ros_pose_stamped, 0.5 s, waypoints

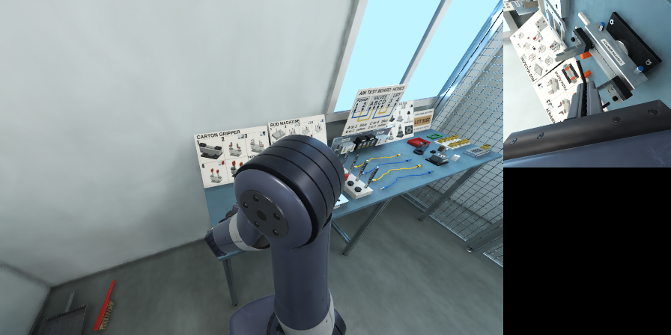R 431 55 1006, 72 -48 -50, -42 28 -86, 4. Base. Camera 24 135 1550, 76 -17 -62, -22 -98 0
pose: {position: {x: 0.4309, y: 0.0550, z: 1.0062}, orientation: {x: -0.409, y: 0.765, z: -0.440, w: 0.233}}
gripper: {position: 0.0043}
base: {forward: 0.0000, left: 0.0000, turn_left: 0.000}

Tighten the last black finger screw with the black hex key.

pose: {position: {x: 0.4313, y: 0.0546, z: 0.9977}, orientation: {x: -0.416, y: 0.768, z: -0.435, w: 0.220}}
gripper: {position: 0.0003}
base: {forward: -0.0001, left: 0.0002, turn_left: 0.000}
